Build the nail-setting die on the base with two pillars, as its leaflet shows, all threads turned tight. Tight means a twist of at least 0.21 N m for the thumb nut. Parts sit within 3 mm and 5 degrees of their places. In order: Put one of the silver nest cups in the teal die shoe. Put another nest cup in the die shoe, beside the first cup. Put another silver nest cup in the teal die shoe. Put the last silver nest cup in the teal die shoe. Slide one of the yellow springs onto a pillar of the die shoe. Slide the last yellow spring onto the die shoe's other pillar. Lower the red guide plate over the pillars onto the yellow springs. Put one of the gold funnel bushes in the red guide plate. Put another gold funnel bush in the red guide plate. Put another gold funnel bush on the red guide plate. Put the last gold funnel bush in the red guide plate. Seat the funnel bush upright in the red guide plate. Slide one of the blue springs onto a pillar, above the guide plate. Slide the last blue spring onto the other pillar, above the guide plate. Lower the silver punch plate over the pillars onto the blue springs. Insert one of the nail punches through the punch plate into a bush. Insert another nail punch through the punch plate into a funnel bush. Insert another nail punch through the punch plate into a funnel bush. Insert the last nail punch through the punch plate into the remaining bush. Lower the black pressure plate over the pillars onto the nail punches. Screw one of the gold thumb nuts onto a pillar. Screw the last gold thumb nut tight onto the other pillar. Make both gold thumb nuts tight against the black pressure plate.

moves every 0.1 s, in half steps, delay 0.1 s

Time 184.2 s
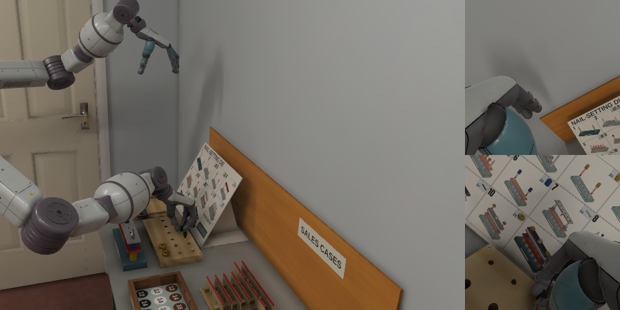C520 R460713631502600501585498552004t521545653i534569655m509570655e389650512 L429578703500600499411499455119t522514652i530370654m506370654e320590727

R500486500
R501474502t500507498m500495498
R501462502
R495448496
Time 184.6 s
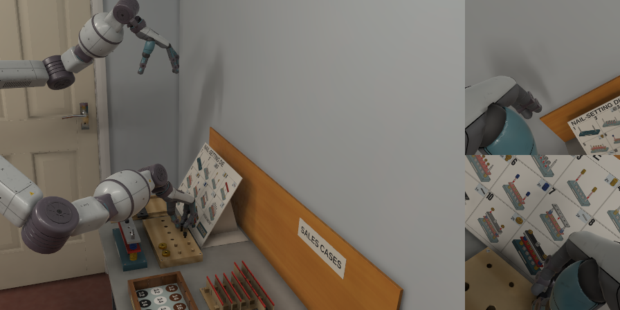C520 R460709631502600501585498552003t522546653i534569654m509570655e389649511 L429578703500600499411499455119t522514652i530370654m506370654e320590727

R487428489e514472478
R469418478e512468462
R449420463t500509498i499496499e503470446
R428436448t500510497m500494497e491478433
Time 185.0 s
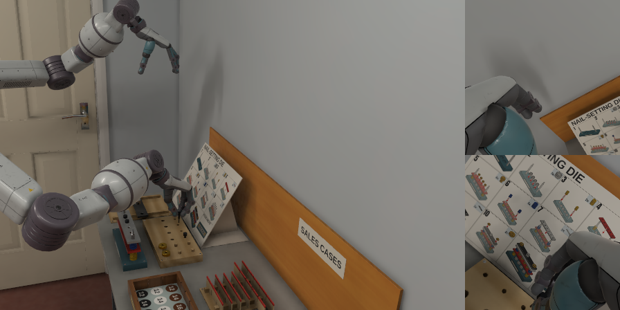C520 R456695628502600501585497552004t522546653i534569654m509570655e391644507 L429578703500600499411499455119t522514652i530370654m506370654e320589727

R418448441t500511496i499495498e483478426
R413462437e478480422
R410470437e476480421
R410480437e472480424
